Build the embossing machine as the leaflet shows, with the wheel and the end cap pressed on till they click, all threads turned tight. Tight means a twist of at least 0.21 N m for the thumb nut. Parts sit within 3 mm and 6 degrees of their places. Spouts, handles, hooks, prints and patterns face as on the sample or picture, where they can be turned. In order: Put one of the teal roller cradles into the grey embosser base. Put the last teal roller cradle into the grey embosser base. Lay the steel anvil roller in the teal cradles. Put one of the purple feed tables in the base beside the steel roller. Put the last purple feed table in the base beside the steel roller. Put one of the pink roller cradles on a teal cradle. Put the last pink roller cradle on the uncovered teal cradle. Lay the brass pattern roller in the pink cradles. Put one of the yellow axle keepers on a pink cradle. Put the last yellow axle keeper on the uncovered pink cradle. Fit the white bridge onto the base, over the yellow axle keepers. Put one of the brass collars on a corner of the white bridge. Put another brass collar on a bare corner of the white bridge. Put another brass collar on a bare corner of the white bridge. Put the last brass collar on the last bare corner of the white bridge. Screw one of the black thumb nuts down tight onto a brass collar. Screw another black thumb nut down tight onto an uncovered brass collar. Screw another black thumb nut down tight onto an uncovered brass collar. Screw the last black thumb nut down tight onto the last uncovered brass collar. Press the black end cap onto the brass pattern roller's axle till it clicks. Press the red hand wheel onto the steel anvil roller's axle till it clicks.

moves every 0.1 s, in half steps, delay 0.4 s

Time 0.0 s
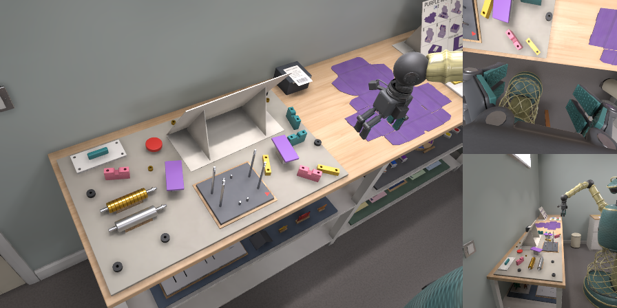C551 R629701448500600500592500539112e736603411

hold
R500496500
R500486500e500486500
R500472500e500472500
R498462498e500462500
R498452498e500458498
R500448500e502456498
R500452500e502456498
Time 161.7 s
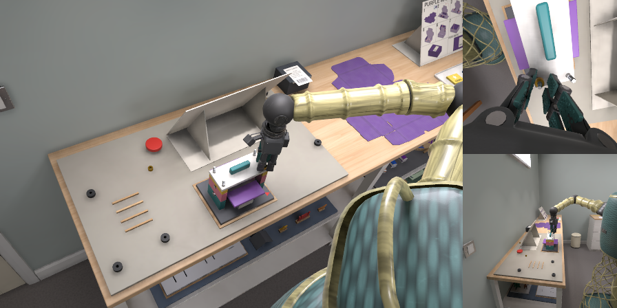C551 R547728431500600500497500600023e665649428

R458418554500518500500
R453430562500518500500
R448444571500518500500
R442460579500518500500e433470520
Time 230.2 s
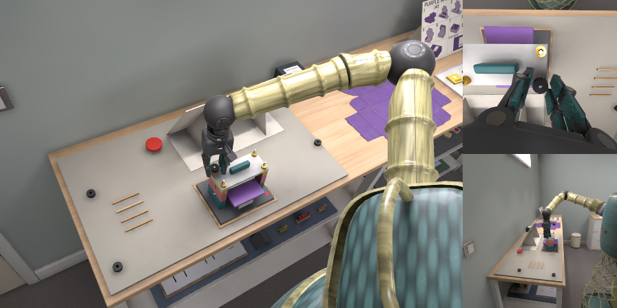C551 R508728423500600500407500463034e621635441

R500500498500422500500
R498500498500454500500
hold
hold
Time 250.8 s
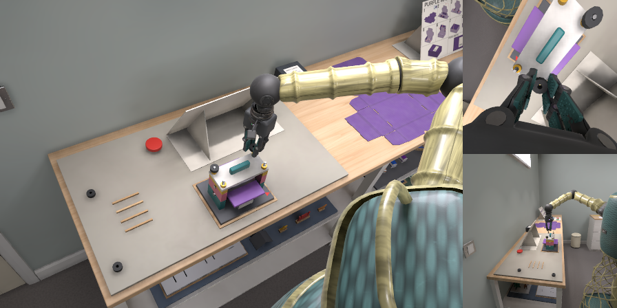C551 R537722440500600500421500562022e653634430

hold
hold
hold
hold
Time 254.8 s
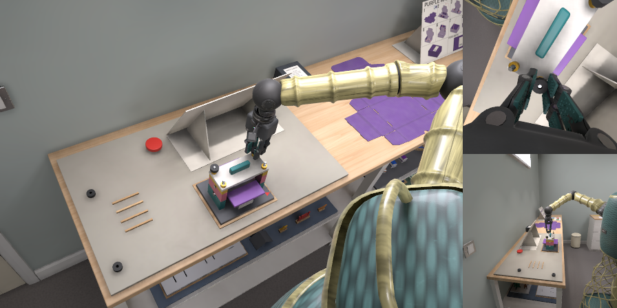C551 R539728442500600500429500570022e655636430

R500500500502602500500
R500500500500602500500e498492498
R500500500500602500500
R500500502502602500500e496492498
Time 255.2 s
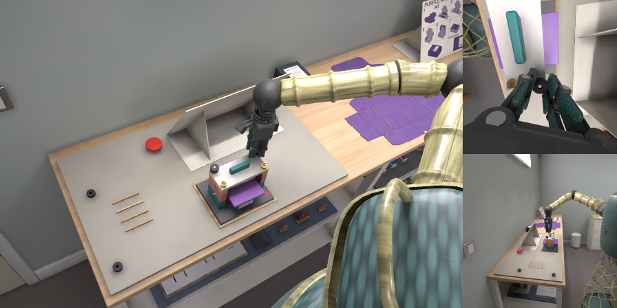C551 R540728442500600500491500600022e654635430

R500500502500602500500
R500500502500602500500e496490498
R500500502502602498500
R500500502502602500500e496488498
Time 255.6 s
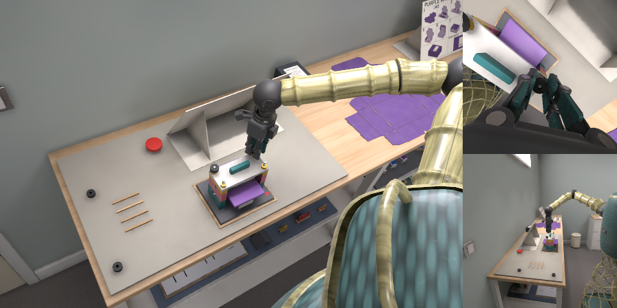C551 R540728442500600500564500577022e654633430

R500500502500602500500
R502500502500602500500e496490498
R502500502502602500500e496490498
R500500502500600498500
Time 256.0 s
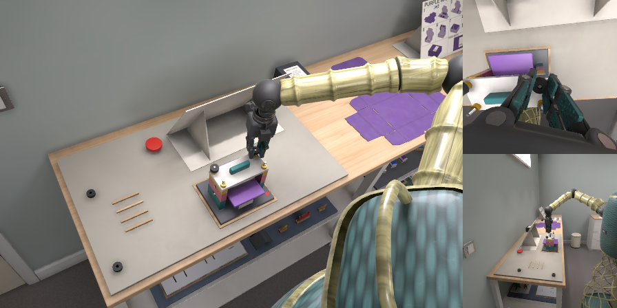C551 R539728442500600500599500511022e652630430

R500500502500592498500e494488499
R500500502502574500500
R502500502500540500500
hold
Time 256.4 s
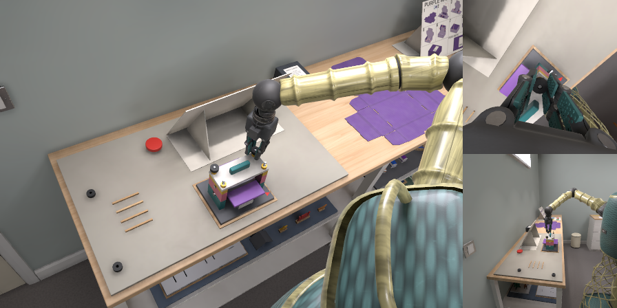C551 R539728442500600500578500438022e652628429

hold
R500500500500500500500
hold
hold
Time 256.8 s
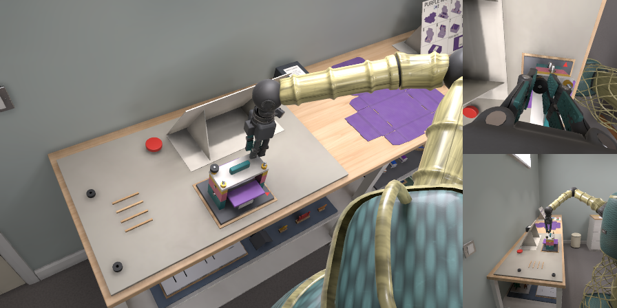C551 R539728442500600500537500407022e651626429

hold
R500500500500500500500
hold
hold
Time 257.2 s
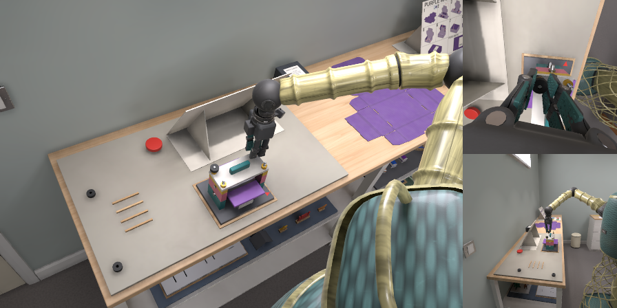C551 R539728442500600500536500407022e651626429

hold
R500500500502484500511
R500500500502466500500
R500500502500438498500e504512504
R500498500500412498500
R500498498500400500500
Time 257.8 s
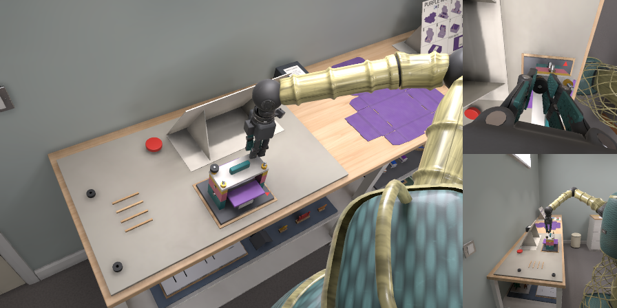C551 R539728442500600500535500406022e651626429

R500500498500396500500e508514501
R500500498500396500500
R500500498500398500500e506514501
R498498500500398500500
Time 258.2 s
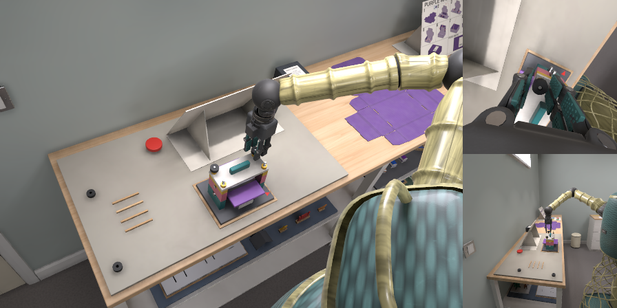C551 R540728443501600500572500431033e651628429

R498498500500396500500e504510502
R498498498500396500500
R500500498500398500500e504512502
R500500498500398500500
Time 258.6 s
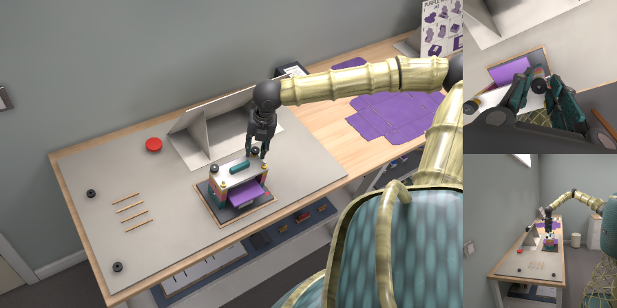C551 R540728442500600500600500502033e653631429

R500500498500398500500e504512502
R498498498500396500500
R500500498500396500500e502510502
R500500500500398500500
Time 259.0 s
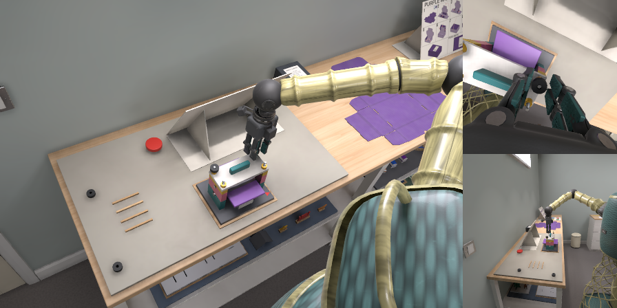C551 R540728443500600500570500572033e653633430

R500500500500398500500e502512502
R498498498500396500500
R500500498500396500500e502510502
R500500498502398500500
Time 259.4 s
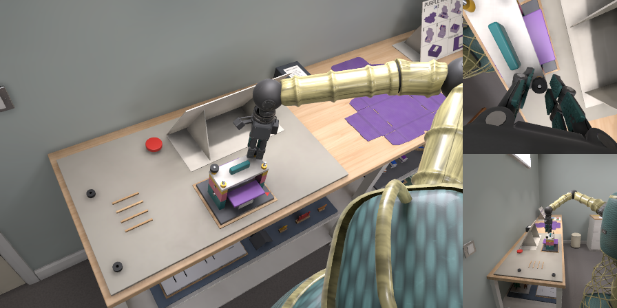C551 R540728442500600500498500600033e654635430

R500500498500398500500e502508502
R498498500500396500500
R500500500500396500500e502506500
R500498498500398500500
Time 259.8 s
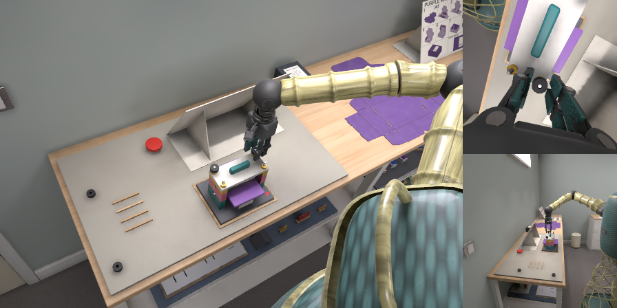C551 R540728442500600499428500570033e655637430

R500498498500398500500e502510502
R498498500500398500500
R498500500500398500500
R500500498500408500500e502508500
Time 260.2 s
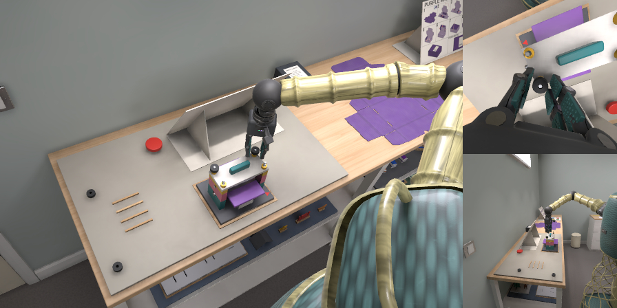C551 R540728443500600500400500499033e655638431

R500500498500424500500
R500500498500454500500
hold
hold
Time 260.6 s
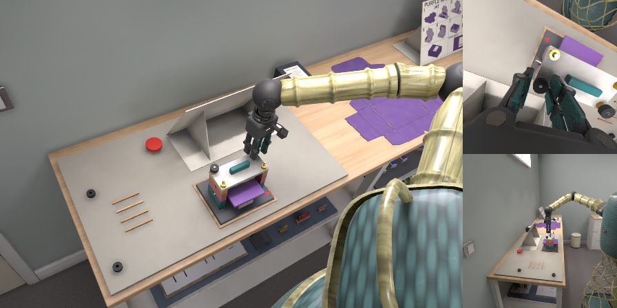C551 R540728443500600500430500429033e655639431

hold
R500498500500514500480
R500498500500532500500
R500500498500560500500e500500500
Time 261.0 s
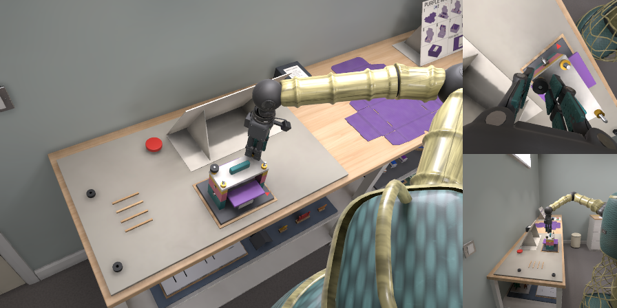C551 R540728442500600500460500408033e655640431

R500500500500588500500
R500500500500602500500e498496500
R500500500500604500500
R500500500500604500500e498494498
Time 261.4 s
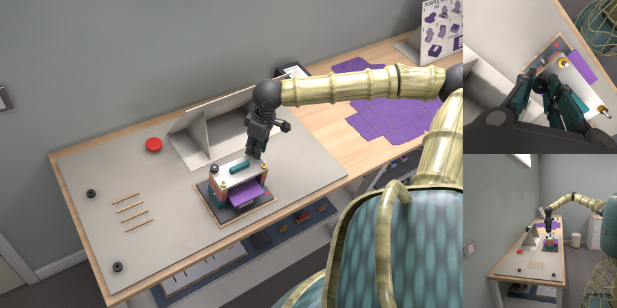C551 R540728442500600500450500414023e655639431

R500500502500604498500
R500500502500602500500e496498500
R500500502502602500500
R500500502502604498500e498494500
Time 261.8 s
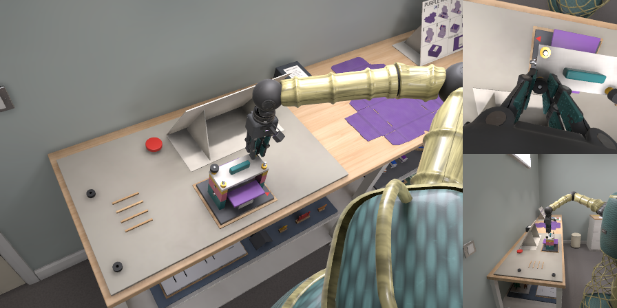C551 R540728442500600499405499468022e655638431

R500500502500604498500
R500500502500602500500
R500500502500602500500e500490498
R502500500500604498500
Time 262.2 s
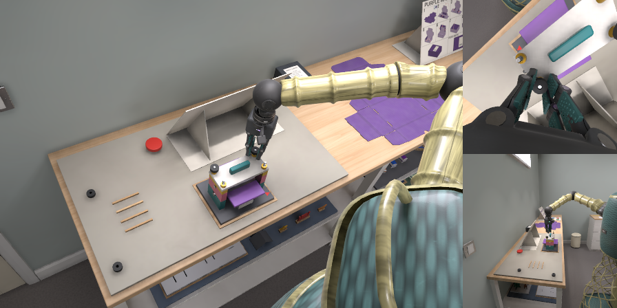C551 R539728442499600500410500544022e655637431

R502500500500604498500e498494500
R500500500500602498500
R500500500500602500500e496490498
R502500500500604500500e496492498
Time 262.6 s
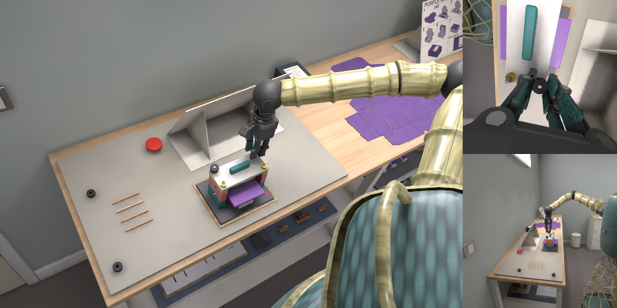C551 R539728442499600500467500594022e654636430

R502500500500604498500
R502500500500602500500e496492498
R500500500500602500500
R500500500500604500500e496490498
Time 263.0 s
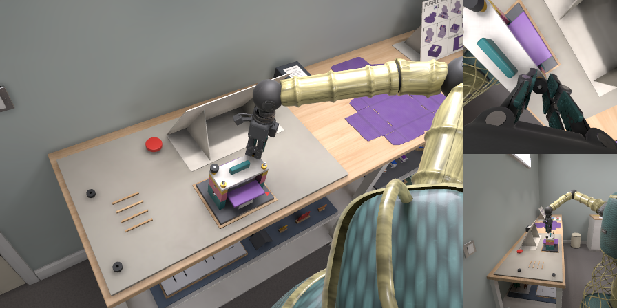C551 R539728442499600500543500590022e654634430

R500500500500604500500
R500500500500604500500e496490498
R500500500500604500500
R500500500500602500500e496490498
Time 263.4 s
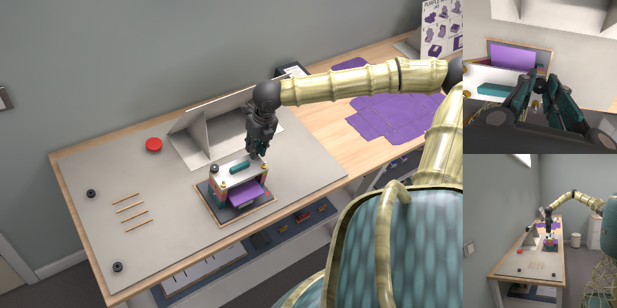C551 R539728442500600500594500534022e653631430

R500500500500600500500
R500500500500592500500e496490498
R500500500500578500500
R500500500500546500500
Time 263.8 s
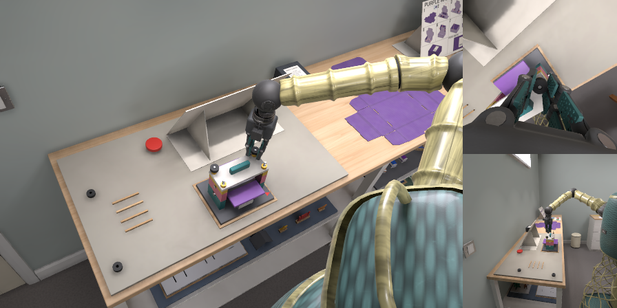C551 R539728442500600500590500456022e652629429

hold
R500500500500502500500
hold
R500500500500498500511
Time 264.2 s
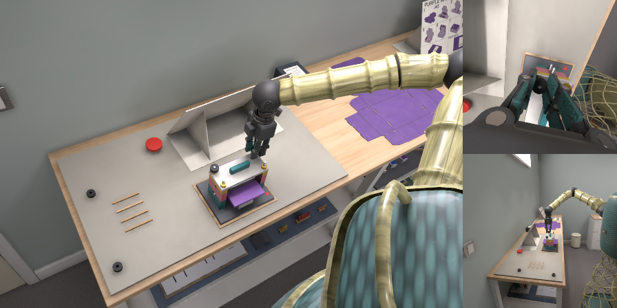C551 R540728442500600500542500409022e650626429

R500500500500486500500e504508502
R500500500500468500500
R500500500500438500500e504510502
R498498498500412500500
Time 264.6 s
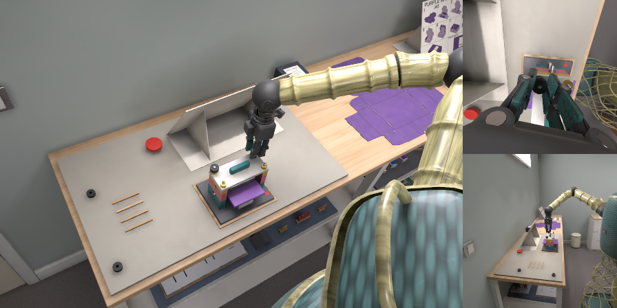C551 R540728442500600500536500407022e650626429

R500498498500400500500e506512501
R500498498500398500500e506518503
R500500498500398500500
R498500500500396500500e504512502
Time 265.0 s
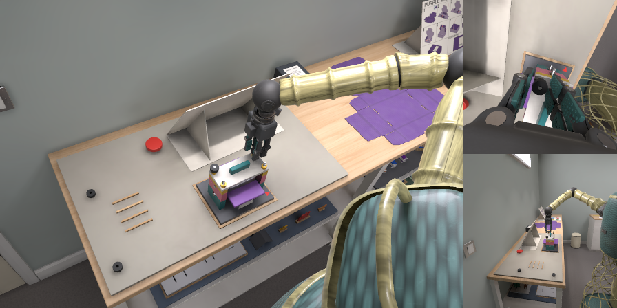C551 R540728443500600500558500419033e651627429

R498500500500396500500
R500500498500398500500e504512502
R500498498500398500500
R500500498500396500500e504512502
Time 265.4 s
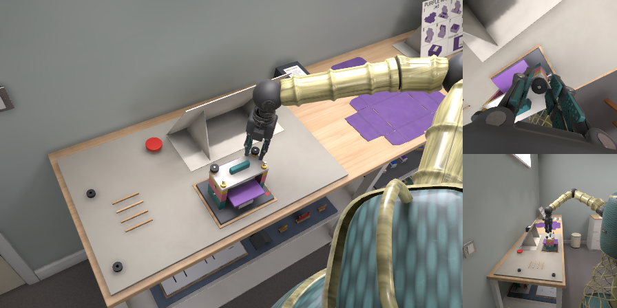C551 R540728442500600500598500482033e652630429

R498500500500396500500
R500500498500398500500e502512502
R500498498502398500500
R500500498500396500500e502510502
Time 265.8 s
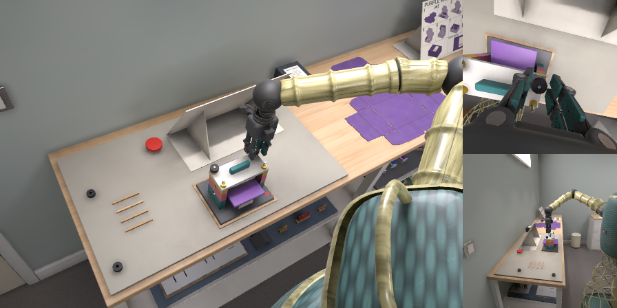C551 R540728442500600500582500557033e653632430

R498500500500396500500
R498500500500398500500e502510502
R500498498500398500500
R500498498500398500500e504510502
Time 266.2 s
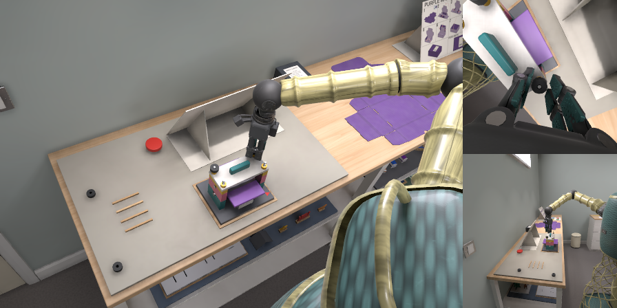C551 R540728442500600500518500598033e654634430

R500498498500398500500
R500500500500396500500
R500500500500396500500e500510502
R498498498500398500500
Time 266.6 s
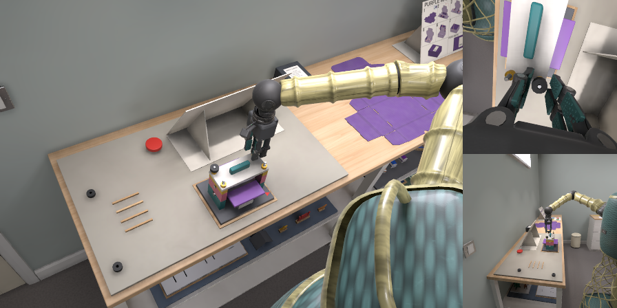C551 R540728443500600500443500582033e654636430

R500500498500398500500
R498500498500396500500e502510502
R498500498500396500500
R500500498500400500500
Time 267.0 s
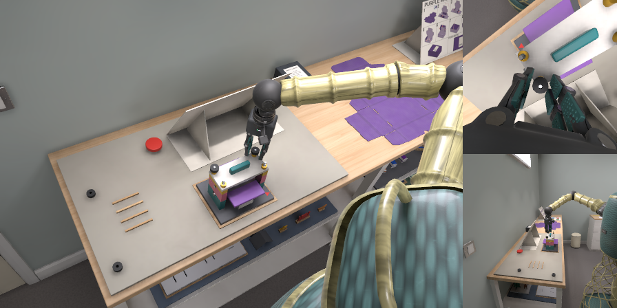C551 R540728443500600499402500518033e655638431

R500498500500408500500
R500498498500422500500e504506500
R500498498500456500500
R500500500500486500500
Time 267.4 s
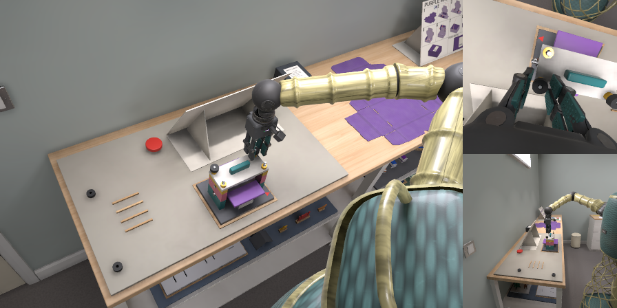C551 R540728442500600500417500444033e655639431

hold
hold
R498498498500514500480
R500498498500532500500
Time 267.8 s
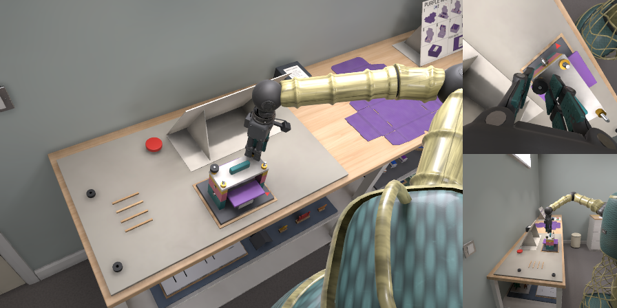C551 R540728442500600500459500409033e655640431

R500500498500560500500
R500500500500588500500e500498500
R500500500500602500500
R500500500500604500500e498498500
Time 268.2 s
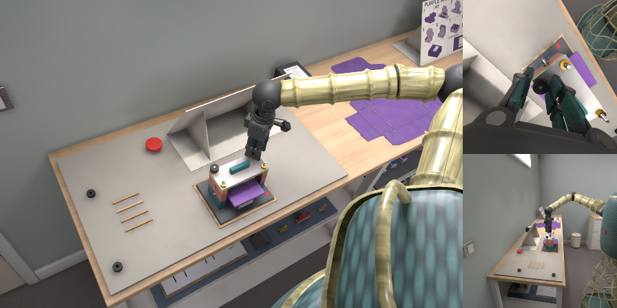C551 R540728443500600500456500410029e655640431

R500500500500602500500
R500500500500602500500
R500500500500604500500e500494498
R500500500500604500500
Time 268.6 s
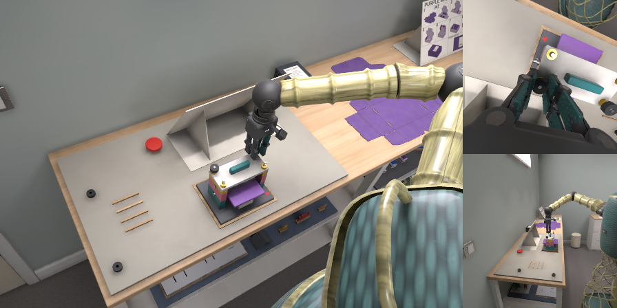C551 R539728442500600500413500450022e655639431

R500500500500602500500e502494498
R500500500500602500500
R500500500500604500500e496498500
R500500500500604500500
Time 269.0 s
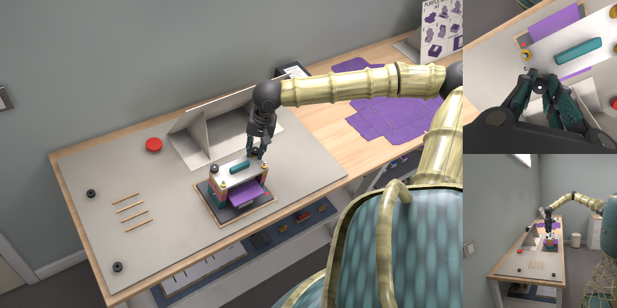C551 R539728442500600500403500526022e655637431

R500500500500604500500e500492498
R500500500500602500500
R500500500500602500500e500492498
R500500500500604500500e498498500
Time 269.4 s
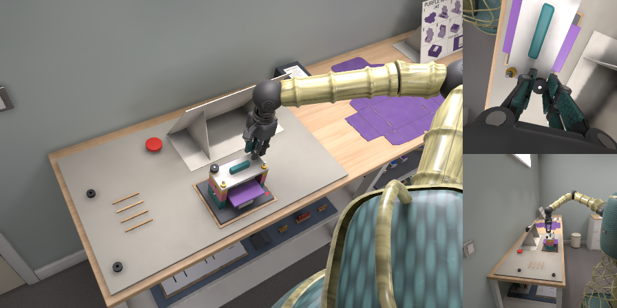C551 R539728442500600500450500586022e654636430

R500500500500604500500
R500500500500602498500e496492500
R500500500500602498500
R500500500500604500500
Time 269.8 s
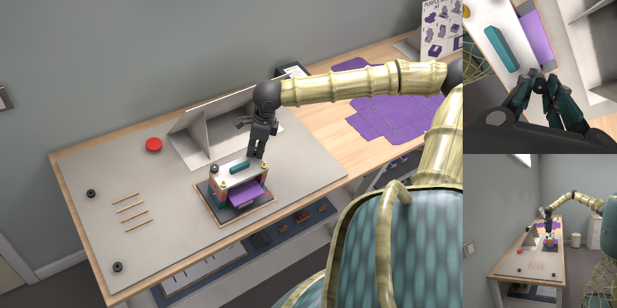C551 R539728442499600500525500597022e654634430

R500500500500604500500e494488499
R500500500500604498500
R500500500500602498500e496488498
R500500500500602500500
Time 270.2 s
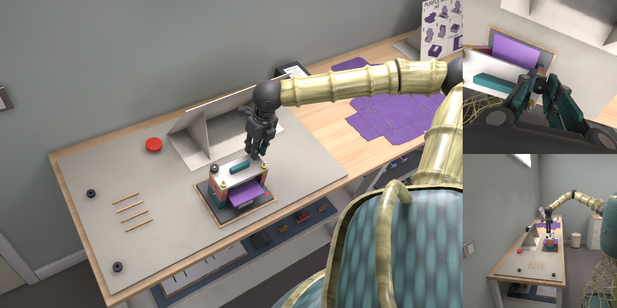C551 R539729442500600500586500551022e653633430

R500500500500604500500e496490498
R500500500500602500500
R500500500500592500500e494490499
R500500500500576500500
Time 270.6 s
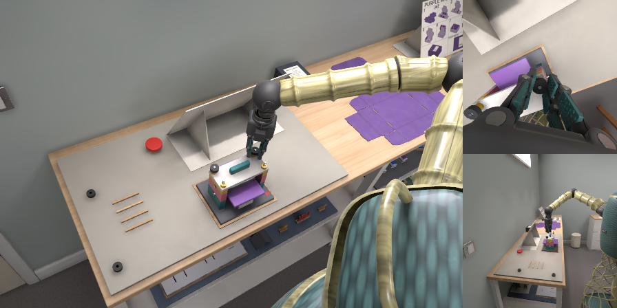C551 R539729442500600500597500475022e652630430

R500500500500546500500
hold
hold
hold
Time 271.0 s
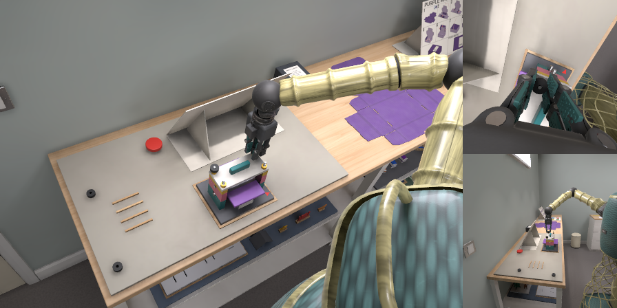C551 R539729442500600500554500416022e651627429

R500500500500486500511
R500500500500468500500e502508502
R500500500500438500500
R500498500500412500500e506512501
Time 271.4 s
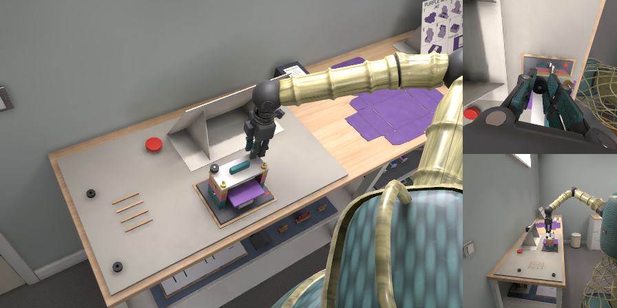C551 R539729442500600500536500407022e650626429

R500498498500400500500e506518503
R500500498500398500500
R498500500500396500500e502510502
R498498500500396500500
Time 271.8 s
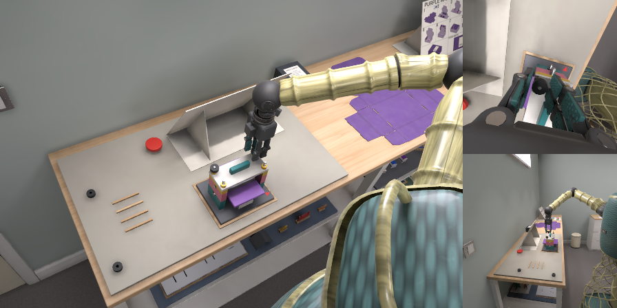C551 R540729443500600500558500419034e651627429

R500498498500398500500e504514502
R500498498502398500500
R500500498500396500500e504510502
R498500498500396500500
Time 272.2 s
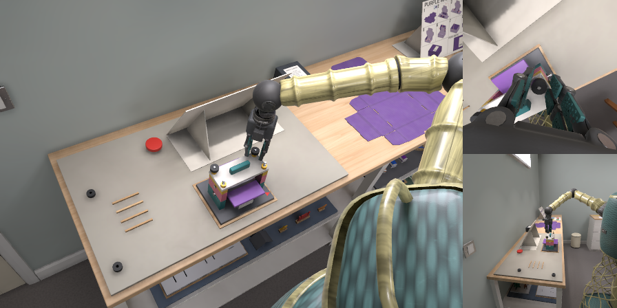C551 R540729443500600500598500482034e652630430

R498500500500398500500e504510502
R500500498500398500500
R500500498500398500500e504512502
R500500498500396500500
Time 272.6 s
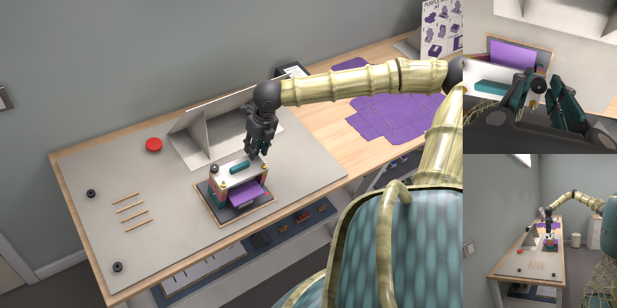C551 R540728442500600500582500557034e653633430

R500500500500396500500e502510502
R498498500500398500500
R500498498500398500500e502510502
R500500498502396500500
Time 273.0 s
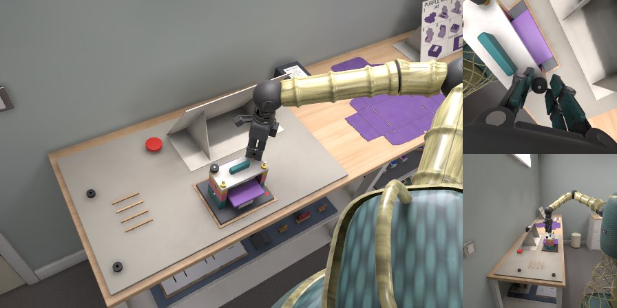C551 R540729442499600500518500598034e654635430

R500500498500396500500
R498498498500398500500e502508502
R498498500500398500500
R500500500500398500500
